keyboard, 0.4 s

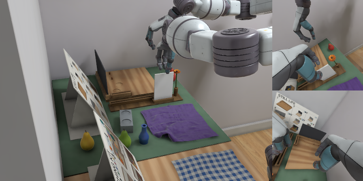R 118 576 1424, -1 100 0, -99 -1 10, 22, tips 22 37 154, 30 79 155, 6 79 155. L 146 613 1239, 1 100 -4, 30 -4 -95, 27, tips 22 -35 153, 30 -81 154, 6 -83 154. Base. Camera 807, 0 51 86, 100 -1 0

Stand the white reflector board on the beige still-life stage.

L> a2 f13
